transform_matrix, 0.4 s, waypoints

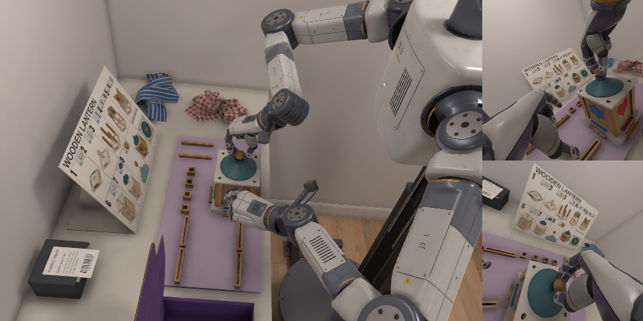R 448 -53 206, 1 0 -100, 92 -39 1, 20, tips 15 27 124, 24 61 125, 6 62 126, -10 43 56, -22 42 51. L 429 104 160, 18 -41 -89, -88 35 -34, 56, tips 15 2 124, 15 -95 125, 7 -43 74, -10 -40 66, -22 -39 59. Base. Camera 477 733 997, -3 -69 -72, -100 -4 8
right matrix: 0.394 0.919 0.009 0.448 0.919 -0.394 0.001 -0.053 0.005 0.007 -1.000 0.206; gripper: 0.020; thumb: 0.015 0.027 0.124; index: 0.024 0.061 0.125; middle: 0.006 0.062 0.126; ring: -0.010 0.043 0.056; little: -0.022 0.042 0.051
left matrix: -0.447 -0.876 0.179 0.429 -0.843 0.345 -0.413 0.104 0.300 -0.336 -0.893 0.160; gripper: 0.056; thumb: 0.015 0.002 0.124; index: 0.015 -0.095 0.125; middle: 0.007 -0.043 0.074; ring: -0.010 -0.040 0.066; little: -0.022 -0.039 0.059
base: 0.000 0.000 0.000

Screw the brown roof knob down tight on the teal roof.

right matrix: 0.001 1.000 0.007 0.448 1.000 -0.001 0.003 -0.053 0.003 0.007 -1.000 0.206; gripper: 0.036; thumb: 0.015 0.021 0.125; index: 0.024 0.071 0.126; middle: 0.007 0.072 0.126; ring: -0.010 0.041 0.059; little: -0.022 0.040 0.054
left matrix: -0.447 -0.876 0.179 0.429 -0.843 0.346 -0.413 0.104 0.300 -0.336 -0.893 0.160; index: 0.015 -0.096 0.125; little: -0.021 -0.039 0.059
